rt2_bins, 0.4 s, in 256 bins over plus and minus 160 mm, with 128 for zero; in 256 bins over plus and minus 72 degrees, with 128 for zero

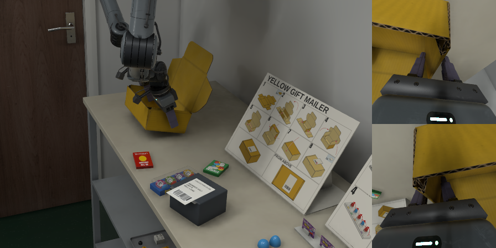R 181 -73 61, 33 1 -94, -1 100 1, 35. L 179 158 68, 30 -2 -96, -1 100 -2, 42. Base. Camera -462 -1616 863, 37 82 -44, 92 -40 4

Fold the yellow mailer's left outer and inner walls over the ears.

0 107 118 168 142 152 132 37 106 139 164 115 149 124 37 128 128 128
